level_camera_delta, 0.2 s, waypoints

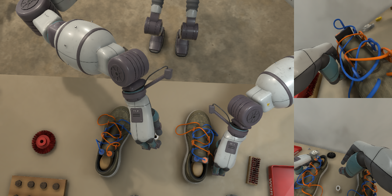R 21 817 104, 34 92 -19, -16 -14 -98, 3, tips 21 41 153, 24 75 155, 9 54 93. L 241 1013 30, -7 96 -26, 23 27 93, 0, tips 24 -48 134, 28 -66 137, 8 -54 93. Base. Camera 1023, -1 96 27, 100 1 0

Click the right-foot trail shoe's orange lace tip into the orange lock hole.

R500500500500500500501t500500500i500501500m500500500 L500500500t502485491i503515490m500501496 B500500500
